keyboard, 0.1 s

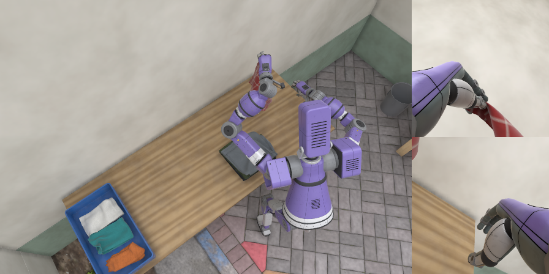R 531 1830 1209, -16 92 35, -47 -39 80, 49, tips 15 15 124, 21 79 125, 4 79 125, -12 79 122. L 247 1321 1083, -4 58 81, 4 81 -58, 0, tips 14 -46 125, 22 -55 127, 1 -51 125, -13 -47 122. Base. Camera 1983, -4 90 43, 100 5 0

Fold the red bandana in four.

B -8 11 0.7
